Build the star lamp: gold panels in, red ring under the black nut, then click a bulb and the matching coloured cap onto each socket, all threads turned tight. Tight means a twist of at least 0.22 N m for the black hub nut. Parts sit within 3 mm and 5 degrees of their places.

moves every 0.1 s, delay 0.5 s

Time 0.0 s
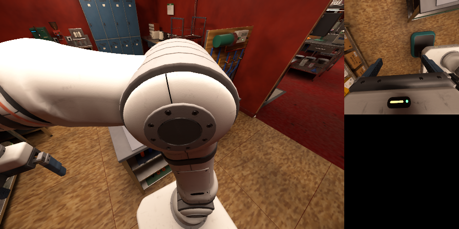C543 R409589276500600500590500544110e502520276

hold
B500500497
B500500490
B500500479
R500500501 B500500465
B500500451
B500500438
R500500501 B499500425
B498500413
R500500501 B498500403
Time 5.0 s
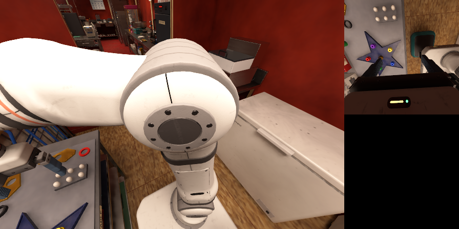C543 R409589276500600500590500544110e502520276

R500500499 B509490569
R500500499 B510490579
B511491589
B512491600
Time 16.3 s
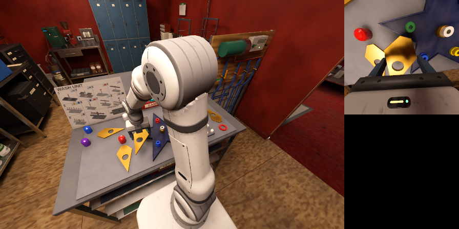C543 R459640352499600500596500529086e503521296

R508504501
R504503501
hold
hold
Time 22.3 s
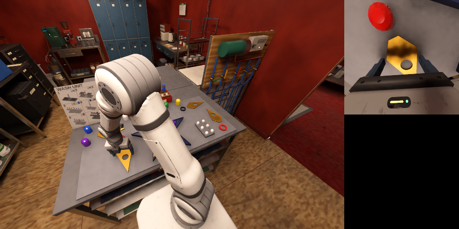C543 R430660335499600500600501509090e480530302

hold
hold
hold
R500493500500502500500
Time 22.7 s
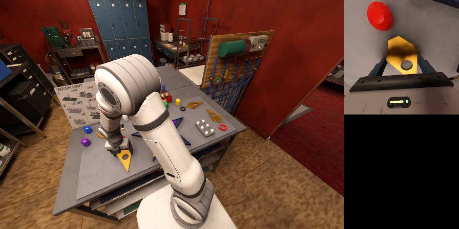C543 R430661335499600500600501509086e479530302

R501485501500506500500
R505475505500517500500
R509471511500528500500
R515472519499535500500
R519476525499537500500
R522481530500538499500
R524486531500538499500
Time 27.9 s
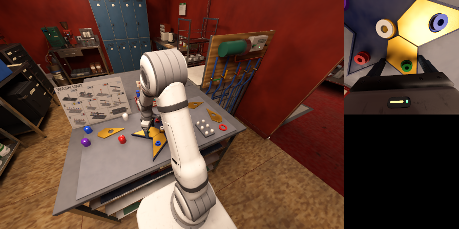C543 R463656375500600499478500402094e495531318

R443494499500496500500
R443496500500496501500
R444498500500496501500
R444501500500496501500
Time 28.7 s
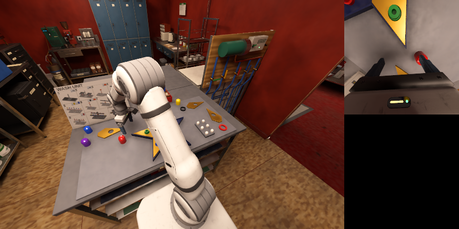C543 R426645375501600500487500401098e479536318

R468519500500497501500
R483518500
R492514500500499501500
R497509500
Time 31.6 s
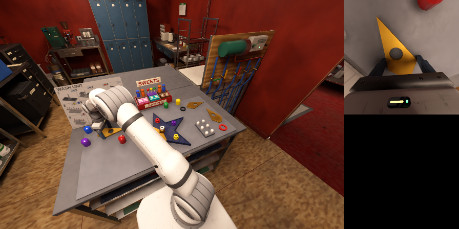C543 R389661375500600500498500400086e454559325

R553479513500471499500
R556485513500470499500
R556488513500470499500
R557491513500470500500
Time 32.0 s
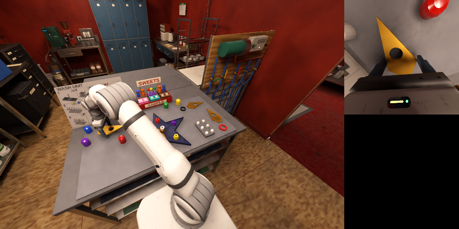C543 R393654376500600500510500400086e458555324

R557492513500470500500
R557494513500470499500
R557495514500470499500
R557497514500470499500
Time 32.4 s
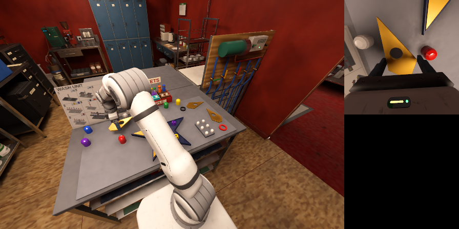C543 R414646381500600500549500413086e471544323

R558497514500470500500
R558499513500470500500
R556500513500470499500
R548502511500474499500
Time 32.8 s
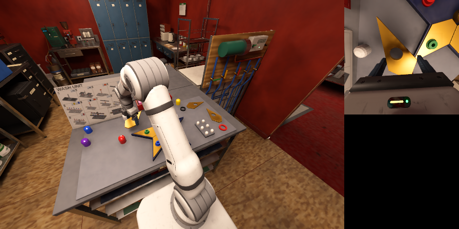C543 R438643386500600500580500440086e483536322

R538503510501479499500
R527504506501485500500
R517504504500490500500
R509503502500495500500
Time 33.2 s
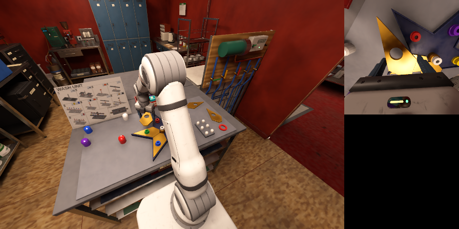C543 R458642391499600500596501473086e495532322

R504503501500498499500
hold
hold
hold
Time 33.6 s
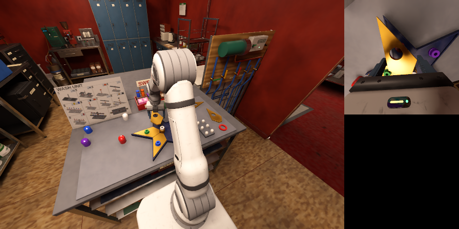C543 R476644395499600500600500506086e501531323

hold
hold
R500507500500499500500
R500514500
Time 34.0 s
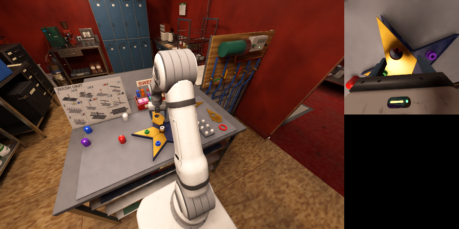C543 R477645396500600500600500509086e502532324

R500518500499499500500
R500517500
R500515500
R500513500
R500511500
R500509500
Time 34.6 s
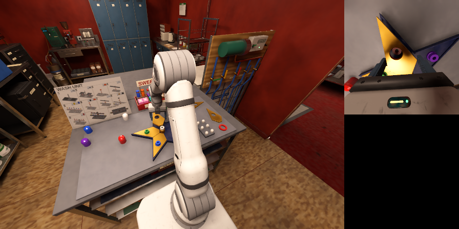C543 R477648396500600500600500510086e502533325

R500506500
R500503500
hold
hold
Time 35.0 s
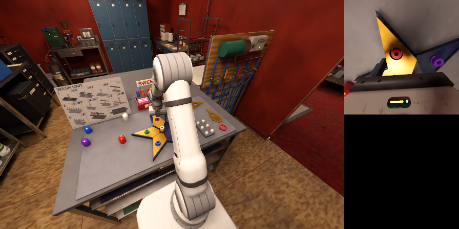C543 R477654396500600499599500510086e500535329

hold
R500500500500500500510
R500500500500500500508
hold
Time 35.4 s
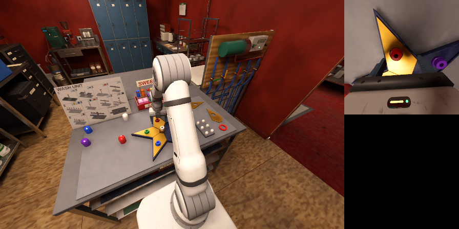C543 R477657396500600499599500510086e500536330

hold
hold
hold
hold
hold
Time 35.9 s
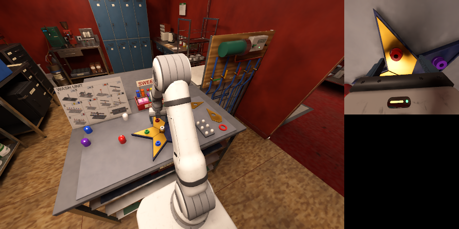C543 R477657396500600499599500510096e500536330

R504490500
R510480501
R525477504
R539483507500500500504
R550489510
R555493510
R556496510
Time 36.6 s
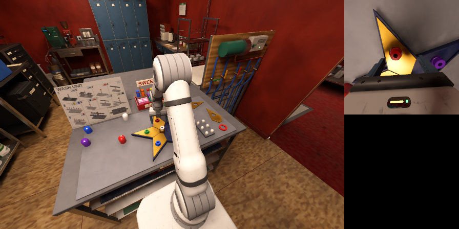C543 R478656396500600499599500510094e500536329

R556498510
R556500511
R556501511
R556502511
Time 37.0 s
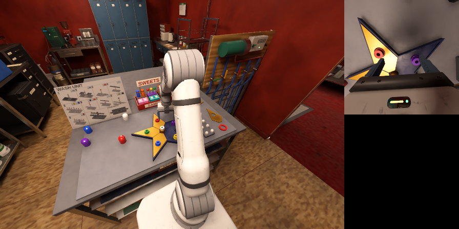C543 R494648399500600499600500510098e507532327

R556503510
R556503510
R555504510
R555504510
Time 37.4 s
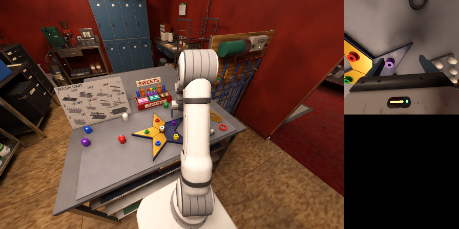C543 R517648403500600499599500510098e517533328

R556505511501501500500
R556506510
R555507510
R555508510500500499500
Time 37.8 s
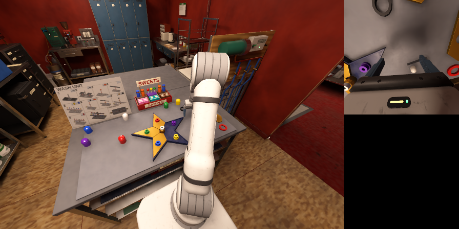C543 R540649407500600499599500510098e526535332

R554508510
R547508509
R537508507
R525507505
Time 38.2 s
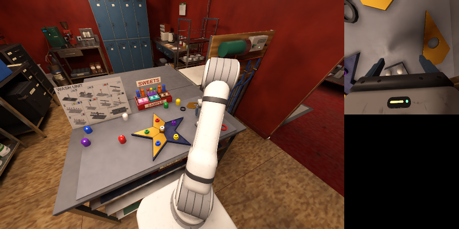C543 R560651411499600500600501509098e537540337

R516506503
R509503502
R504502501
R501501500
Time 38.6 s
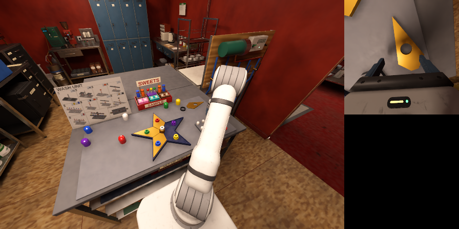C543 R581654415499600500600501509098e548548342

hold
hold
hold
hold
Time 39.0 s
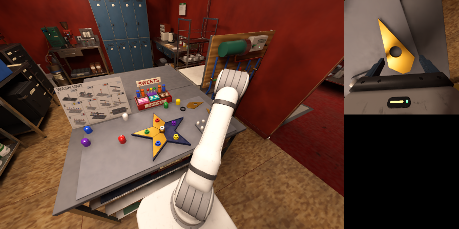C543 R589657416500600500600500509098e552552344

R498503500
R496507500501500500500
R497509499
R499507499500500500492
R500505500
hold
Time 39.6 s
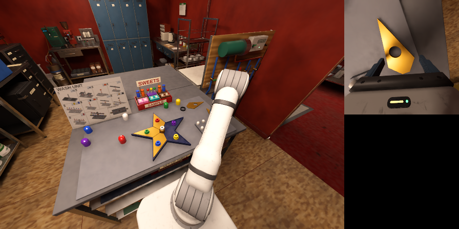C543 R589657416500600500600500509098e552552344

R500501500
R500500499500500500485
hold
hold
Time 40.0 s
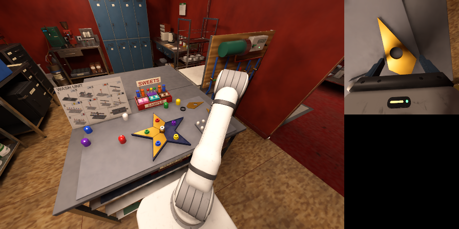C543 R589660416500600500600500509098e552552344

hold
hold
hold
R500493500500501500500
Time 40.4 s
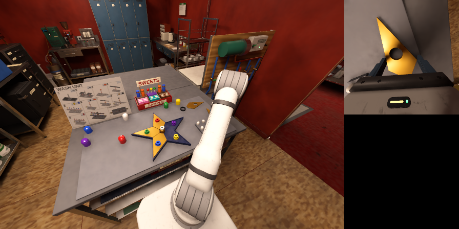C543 R588661416500600500600500509086e552553345

R497484499500503500500
R487474496500509500500
R474470492500515500500
R462473488500518500500
R455479486500519500500
R451484485500519500500
R450487485500519501500
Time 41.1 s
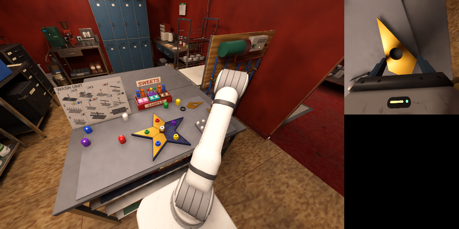C543 R588658416500600500600500507086e552552344

R450491484500520501500
R450493484500520501500
R449494484500520501500
R449495485500520501500
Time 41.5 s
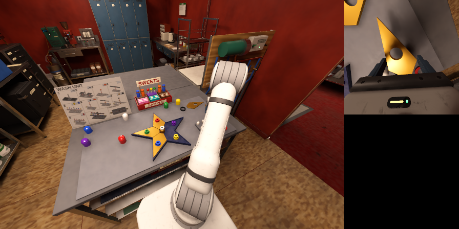C543 R574648412501600501599499484086e543542337

R449496484499520501500
R449497484499519501500
R449498484500519500500
R449499484500520500500
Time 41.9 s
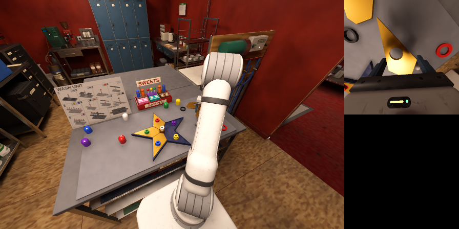C543 R554644405501600501591500458086e533534329

R449501484500520501500
R451502485500519501500
R457503487500517501500
R466503489500514501500
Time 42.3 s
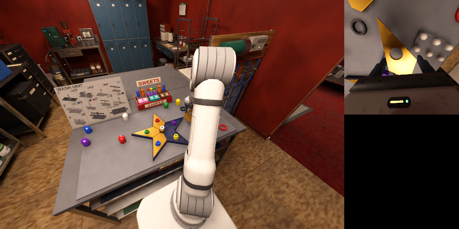C543 R533642399500600500575500434086e524530323

R477504492500510501500
R485504496500506500500
R492503498500503500500
R497503499
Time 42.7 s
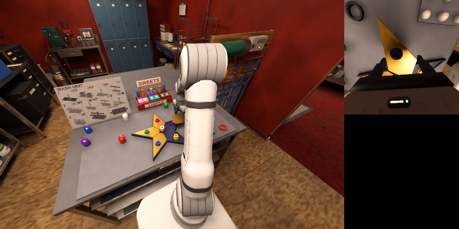C543 R513642393501600500555500416086e516527318

hold
hold
hold
hold
